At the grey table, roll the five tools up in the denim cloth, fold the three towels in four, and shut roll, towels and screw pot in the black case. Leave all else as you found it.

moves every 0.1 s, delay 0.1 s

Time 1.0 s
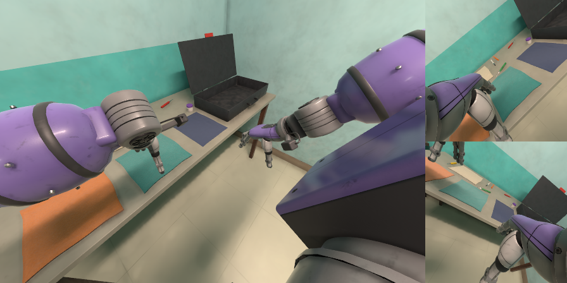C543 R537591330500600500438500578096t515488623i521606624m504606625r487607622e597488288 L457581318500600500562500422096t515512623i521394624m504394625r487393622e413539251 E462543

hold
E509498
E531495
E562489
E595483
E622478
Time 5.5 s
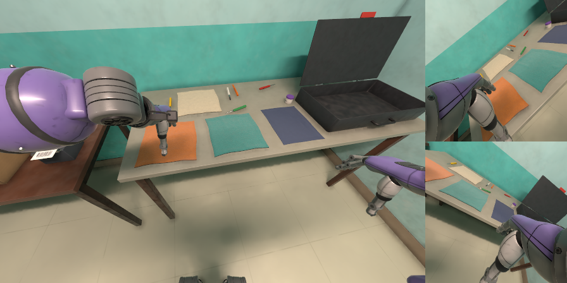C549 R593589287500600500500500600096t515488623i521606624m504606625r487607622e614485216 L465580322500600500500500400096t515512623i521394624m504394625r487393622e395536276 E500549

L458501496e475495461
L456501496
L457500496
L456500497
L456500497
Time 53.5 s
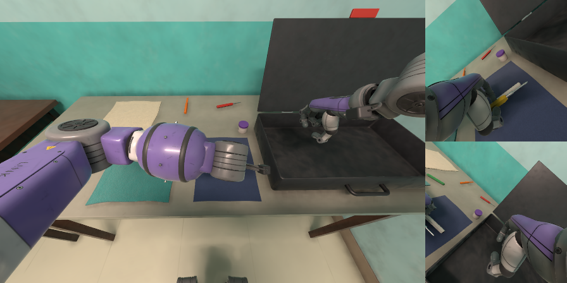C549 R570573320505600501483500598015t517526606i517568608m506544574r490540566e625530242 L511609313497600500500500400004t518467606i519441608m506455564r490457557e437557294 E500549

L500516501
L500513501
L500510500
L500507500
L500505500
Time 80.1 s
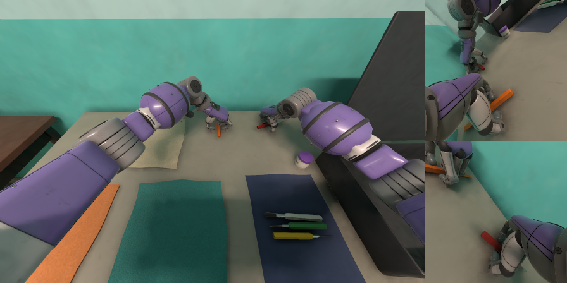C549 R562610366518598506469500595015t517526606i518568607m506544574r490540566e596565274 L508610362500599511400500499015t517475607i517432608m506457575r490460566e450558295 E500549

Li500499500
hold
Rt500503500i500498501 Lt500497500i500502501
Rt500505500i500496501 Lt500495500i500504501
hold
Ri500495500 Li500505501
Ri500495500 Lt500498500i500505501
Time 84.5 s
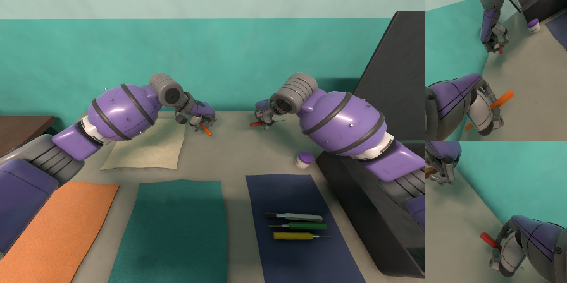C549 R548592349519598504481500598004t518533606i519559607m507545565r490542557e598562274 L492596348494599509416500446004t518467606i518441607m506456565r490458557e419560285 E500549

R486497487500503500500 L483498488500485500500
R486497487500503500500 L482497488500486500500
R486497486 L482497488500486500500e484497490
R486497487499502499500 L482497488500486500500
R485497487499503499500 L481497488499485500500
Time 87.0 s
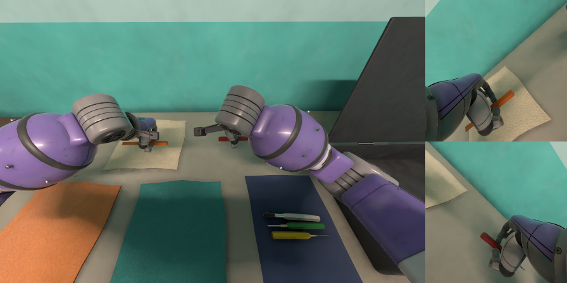C549 R518587325519598500499500600004t518533606i519559607m507545565r490542557e576572283 L451591324489599500500500400003t518467606i518442607m506456565r490458557e393562261 E500549

R500473501e495481497 L500474500e509493498
R500477500e496483495 L500477500e508491497
R500480499e495485493 L500479500e508489497
R500480500e493487492 L500481500e509490496
R500485500e491491488 L500485500e509492494
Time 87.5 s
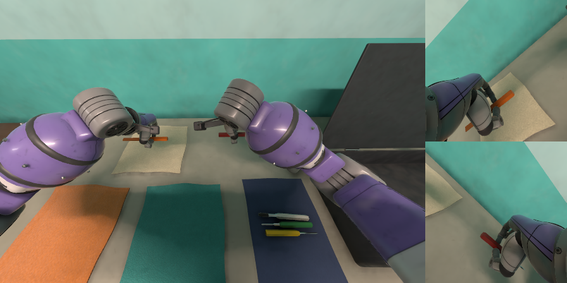C549 R518586329520598501499499600004t518533606i519559607m507545565r490542557e573575284 L451590328489599501500501400003t518467606i518442607m506456565r490458557e397569263 E500549

R500494499499500500500e494495487 Le509497492
R500500499e497499492 L500500499499500500500
hold
hold
hold
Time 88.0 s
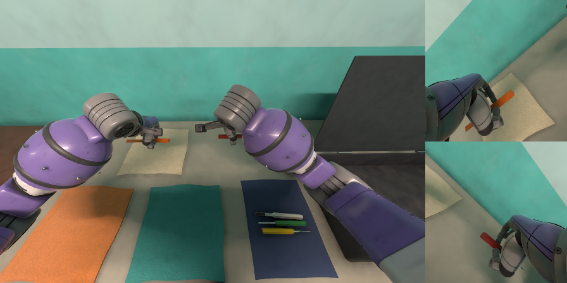C549 R518590331520598500499500600004t518533606i519559607m507545565r490542557e570579281 L451594329489599500500500400003t518467606i518442607m506456565r490458557e401574262 E500549

hold
B498498500
Lt499497499 B495495500
B489490500
B484485500
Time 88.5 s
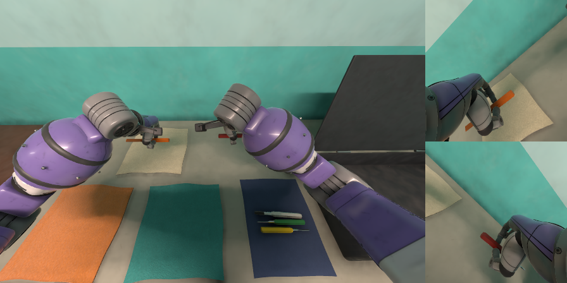C549 R518590331520598500499500600004t518533606i519559607m507545565r490542557e570578282 L451593329489599500500500400003t517467606i518442607m506456565r490458557e400574262 E500549

B479480500
B474476500
B469472500
B466469500
B464467500
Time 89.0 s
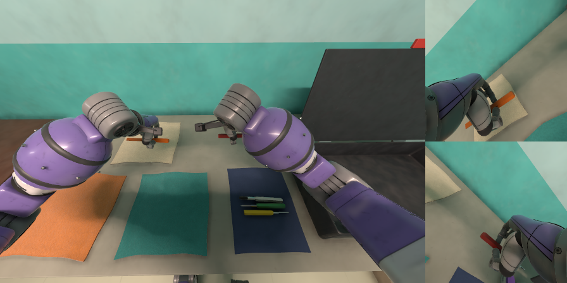C549 R518590331520598500499500600004t518533606i519559607m507545565r490542557e569578283 L451593329489599500500500400003t517467607i519442607m506456565r490458557e399574264 E500549

L501499500 B462465501
B460463501
B460463500
B461464500
B463465500
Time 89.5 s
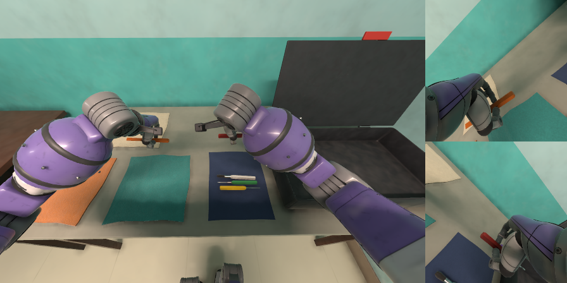C549 R518589331519598500499500600004t518533606i519559607m507545565r490542557e568578284 L451593329489599500500500400003t517467607i519442607m506456565r490458557e398574265 E500549

B464467500
B467470500
B471473500
B475477500
B479481500
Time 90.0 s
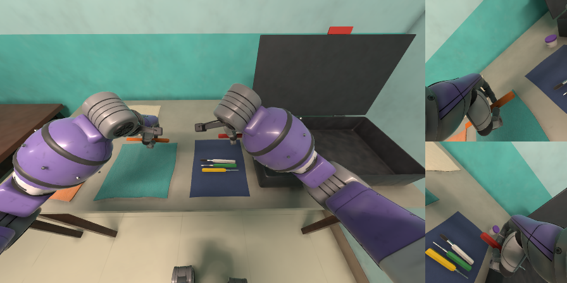C549 R518589331519598500499500600004t518533606i519559607m507545565r490542557e569578283 L451593329489599500500500400003t517467607i519442607m506456565r490458557e399574264 E500549

B484485500
B490490500
hold
hold
hold
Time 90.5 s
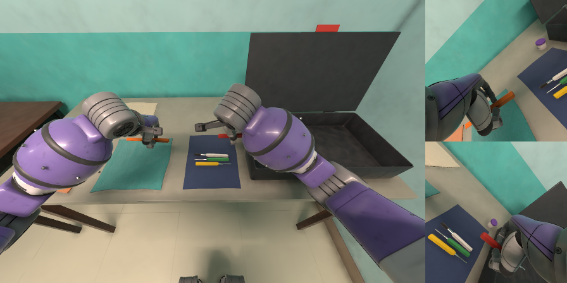C549 R518589331519598500499500600004t518533606i519559607m507545565r490542557e570578282 L451593329489599500500500400003t517467607i519442607m506456565r490458557e400574262 E500549

hold
hold
hold
hold
hold
Re508490505
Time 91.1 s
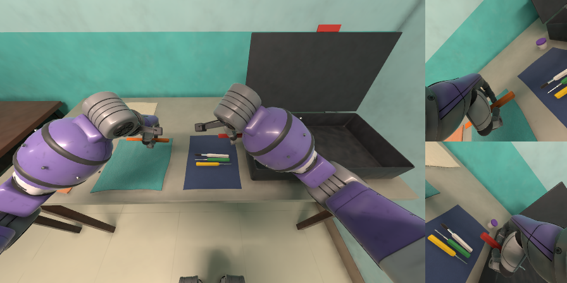C549 R518590331520598500499500600004t518533606i519559607m507545565r490542557e570578282 L451593329489599500500500400003t517467607i519442607m506456565r490458557e401574262 E500549

Re517477511
Re521468514
Re520466513
Re517465512
Re515463512
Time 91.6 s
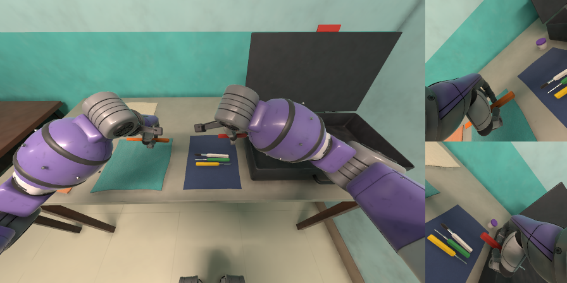C549 R518590331520598500499500600004t518533606i519559607m507545565r490542557e578567287 L451593329489599500500500400003t517467607i519442607m506456565r490458557e401574262 E500549

Re512462510
Re509461509
Re506462508 Lt501497498i500504499
Rt501503499i500496498e503475505
hold
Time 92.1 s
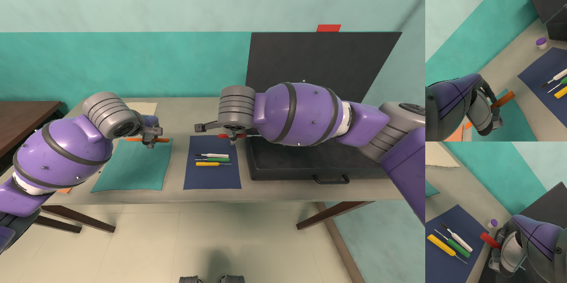C549 R518590331520598500499500600004t518533606i519559607m507545565r490542557e584546292 L451593329489599500500500400003t517467607i518442608m507456565r490458557e401574262 E500549

hold
hold
Le495492501
Ri500498499r500500501 Le487479504
Rt500502499i500498500m500499502r500500502 Le483471505
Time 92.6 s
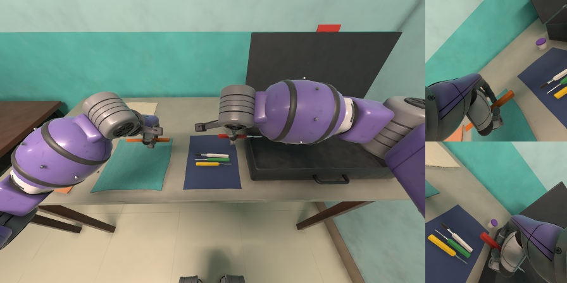C549 R518590331519598500499500600004t518533607i518558607m507545565r490542557e584544293 L451593329489599500500500400003t518467607i518442608m507456565r490458557e400573262 E500549

L500500500e484470505
Rm500499502r500499502 Le487471505
Rm500500502 Le489472504
Le491473504
Le493474504
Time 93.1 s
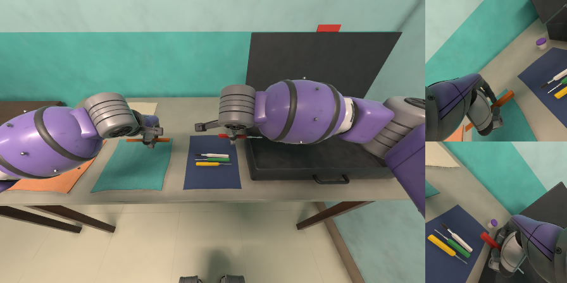C549 R518589331520598500499500600003t518533607i518559608m507544567r490541560e584544293 L451593329489599500500500400003t518467607i518442608m507456565r490458557e392557265 E500549

Le494474504
Le495474504
Le496476504
Le498483503
hold
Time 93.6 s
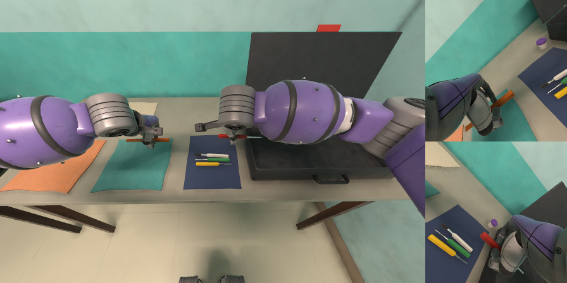C549 R518590331520598500499500600004t518533607i518559608m507544568r490541560e584544293 L451593329489599500500500400003t518467607i518442608m507456565r490458557e390543268 E500549

hold
hold
R484514501 L486501502
R468528501 L474501504
R464532500 L472501504
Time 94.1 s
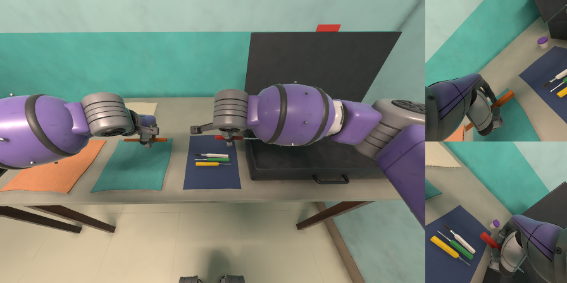C549 R513594331519598500499500600004t518533607i518559608m507544568r490541560e581545294 L447593330489599500500500400003t518467607i518442608m507456565r490458557e388541266 E500549

R469531500e471516506 L477501503
R477530500t500503499i501496498e476514503 L485501502
R481529500m500500499e480515500 L491500501
R484529501t500504499r500501499e483515499 L494500500
R485530500500500501500t500504498i501496498m500500498e484515498 L495500500
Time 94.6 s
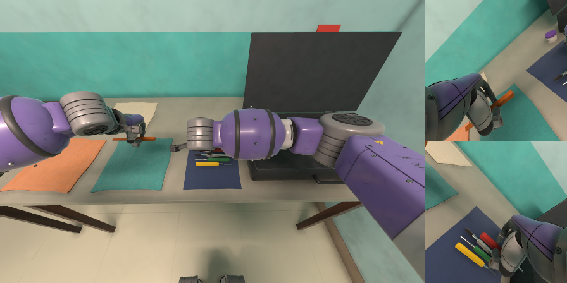C549 R499610331520598500500500600003t518533607i519558608m507544567r490541560e566554296 L438594331489599500500500400003t518467607i518442608m507456565r490458557e384540259 E500549

R488526500r500501498 L497500500
R491523500m500501498 L498499500
R495518499
R499514500 L499500500
R500512500
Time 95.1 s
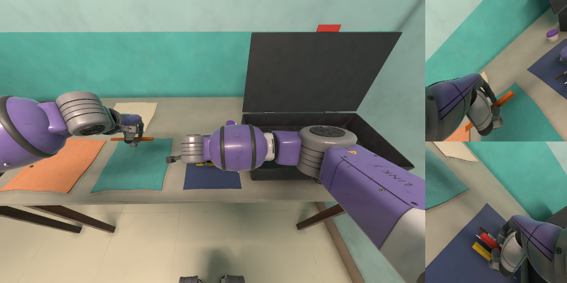C549 R495623331519598500500500600003t518533607i519558607m507545565r490542558e560561295 L437594331489599500500500400003t518467607i518442608m507456565r490458557e383539258 E500549

R500509500 L500500500i501505497
R500507500
R500505500
hold
hold
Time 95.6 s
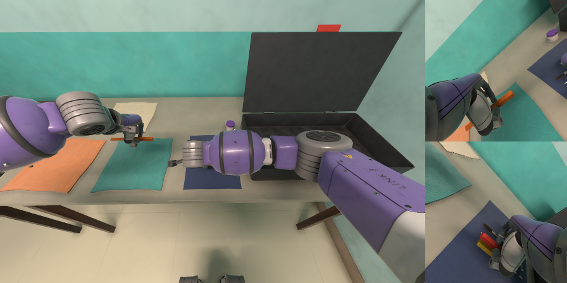C549 R495627331519598500500500600003t518533607i519558607m507545565r490542558e559564294 L437594331489599500500500400003t518467607i518442608m507456565r490458557e383539258 E500549

hold
Rt500502499i500498499
Rt499500500i500499500
Rt500499500i500501500
Rt500498500i500502500
Rt500497500i500502500
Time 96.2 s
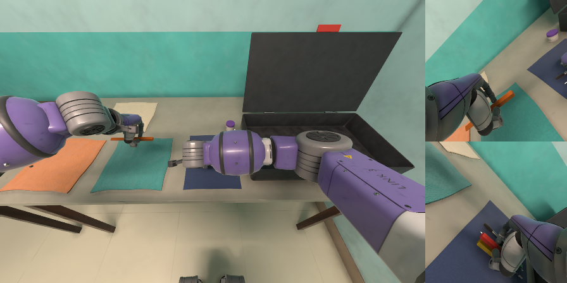C549 R495627331519598500500500600005t518532607i519559608m507545565r490542558e559564294 L437594331489599500500500400003t518467607i518442608m507456565r490458557e383539258 E500549

Rt500497500i500503500
Rt500496500i499506500m500499503r500499503
Rm500499505r500499505
Rm500499507r500499506
Rm500500506r500499505
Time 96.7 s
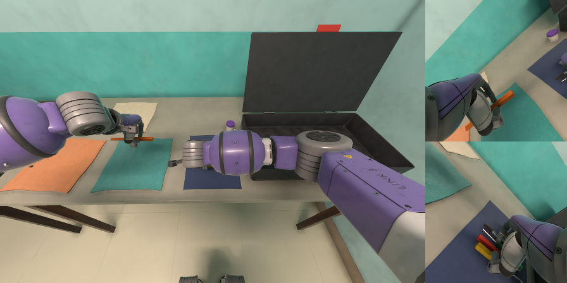C549 R495627331519598500500500600013t518527607i518566608m507544569r490541561e559564294 L437594331489599500500500400003t518467607i518442608m507456565r490458557e383539258 E500549

hold
hold
R500492500m500500501r500500501
R500485500
R500481500e501489505
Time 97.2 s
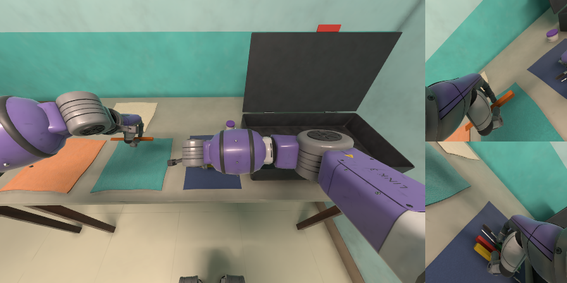C549 R495625331519598500500500600013t518527607i518566608m507544574r490540566e559563294 L437594331489599500500500400003t518467607i518442608m507456565r490458557e383539258 E500549

R501480499e502487505 L501500500
R506477499500499500500 L504502500
R514475498500497501500 L510504500
R526473496500496502500 L519507501
R536472493499497502500 L526509502
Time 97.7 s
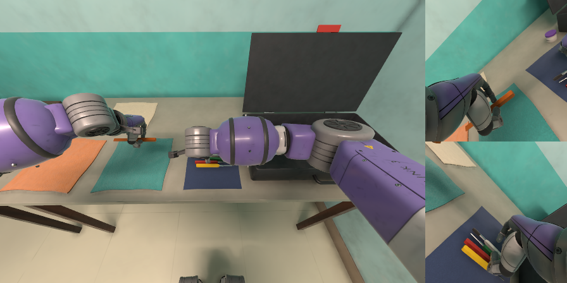C549 R499613331518598501497500600013t518527607i518566608m507544574r490540566e564557296 L440595331489599500500500400003t518467607i518442608m507456565r490458557e384540260 E500549

R541473492499497502500e547481490 L531511502e516508524
R543475492500496502500e548480485 L535511502
R542478492500496501500e547483481 L536511502
R538483493499496501500e541486478 L534512502
R534486493499496502500e538488476 L533513502
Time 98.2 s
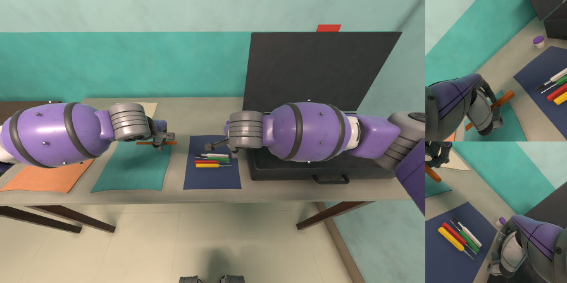C549 R521599326514599502490499599013t518527607i518566608m507544574r490540566e589548289 L457601332489599500500500400003t518467607i518442608m507456565r490458557e393545272 E500549

R532486494499497502500e535488475 L534512503500499500500
R533488493499497502500e532488473 L537513503
R532489494499496502500 L537513503
R532490494499496502500 L539515503500499500500
R531491494499496502500 L541515504
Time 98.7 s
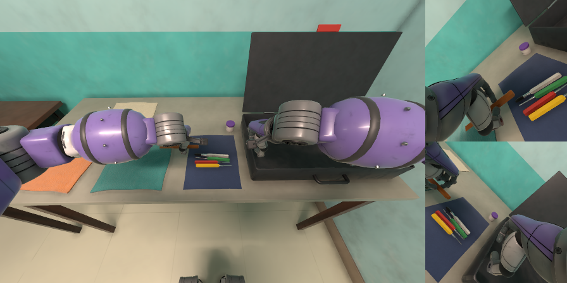C549 R538592323510599502482500598013t518527607i518566608m507544574r490540566e608541274 L477608334489599499501499400003t518467607i518442608m507456565r490458557e408552284 E500549

R531493493499496502500 L543515504501499500500e540513517
R531494494500496503500 L543515504e541511515
R530495494500496502500 L544516505500499499500e543512512
R528497494499497502500 L543516504500499499500e543512508
R517499497 L526509502e526506504
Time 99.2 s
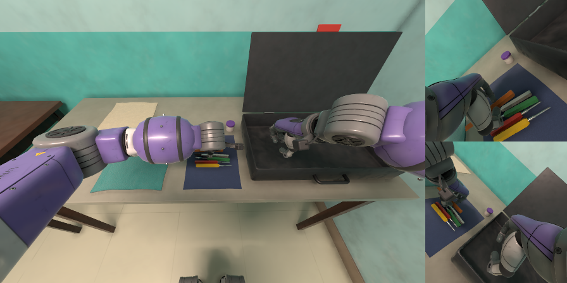C549 R555589319506600502475500597013t518527607i518566608m507544574r490540566e621536255 L501617336490599499503499400003t518467607i518442608m507456565r490458557e431559293 E500549

R506500499 L509503501
hold
hold
hold
hold
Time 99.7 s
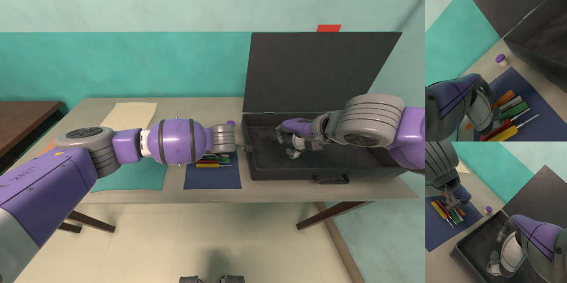C549 R558589319505600501474500597013t518527607i518566608m507544574r490540566e623535250 L505619337490599500503500400003t518467607i518442608m507456565r490458557e438561294 E500549

L500507501500503500500
L500514502500505500500
L500514502500506500500
L500511501500505500500
L500508501500503500500
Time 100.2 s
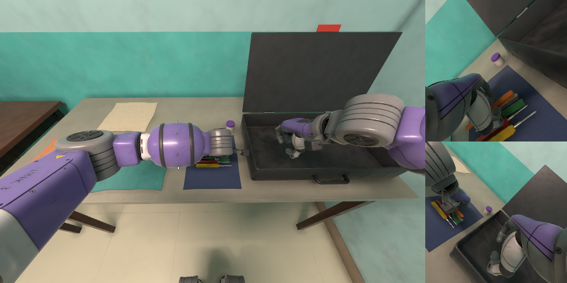C549 R558589319505600501475500597013t518527607i518566608m507544574r490540566e623535250 L505623338490599500496500400003t518467607i518442608m507456565r490458557e437563293 E500549

L500506500
L500504500
L500503500
hold
hold
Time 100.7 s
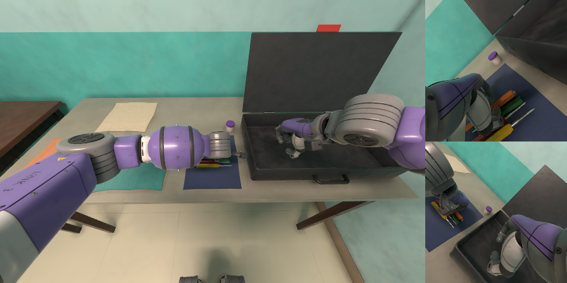C549 R558589319505600501474500597013t518527607i518566608m507544574r490540566e623535250 L505626338490599500495500400003t518467607i518442608m507456565r490458557e437564292 E500549

hold
Lt500499499i501502499
Lt499500500i500501500
Lt500501500i500499500
Lt500502500i499499500
Lt501503499i500498499
Lt500503500i500497500
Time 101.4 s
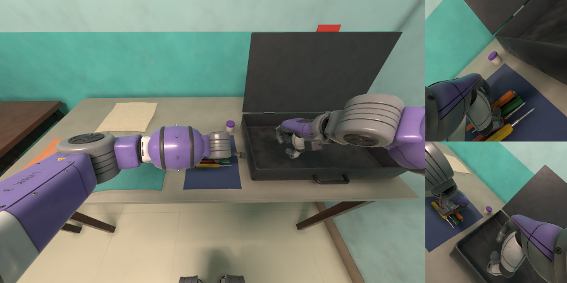C549 R558589319505600501474500597013t518527607i518566608m507544574r490540566e623535250 L505626338490599500495500400005t517468607i518440608m507456565r490458557e437564292 E500549

Lt500504500i499493500m500501504r500501503
Lm500500506r500501505
Lm500500506r500501506
Lm500500505r500501505
Lm500500504r500501504
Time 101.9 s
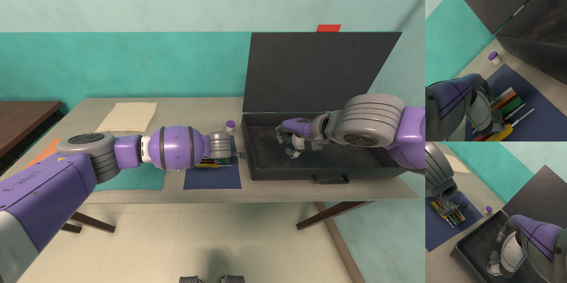C549 R558589319505600501474500597013t518527607i518566608m507544574r490540566e623535250 L505626338490599500495500400013t518473607i517434608m507456570r490459562e437564292 E500549

hold
hold
L500494500
L500488500
L500485500
